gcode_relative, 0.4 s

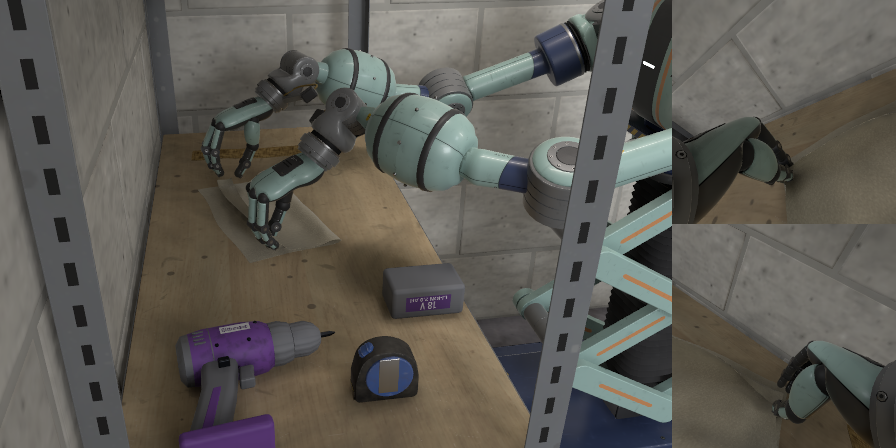R 804 -138 40, 21 17 -96, 96 16 23, 19, tips 15 30 124, 21 64 125, 4 64 125, -13 65 122. L 755 95 28, 14 1 -99, -93 -35 -13, 0, tips 15 -41 126, 22 -50 125, 4 -48 126, -12 -47 122. Camera 803 1014 534, -15 -87 -47, -99 16 0

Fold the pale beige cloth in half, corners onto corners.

T1 G91 G1 X-1.0 Y-9.8 Z32.8 A-1.6 B1.2 C0.0 S25.6
T1 M100 (thumb) 0.0 -1.2 0.0
T1 M100 (index) 0.0 3.2 0.0
T1 M100 (middle) 0.0 1.3 0.0
T1 M100 (ring) 0.0 3.2 0.0
T2 G91 G1 X0.0 Y0.0 Z0.0 A0.0 B0.0 C0.0 S0.1
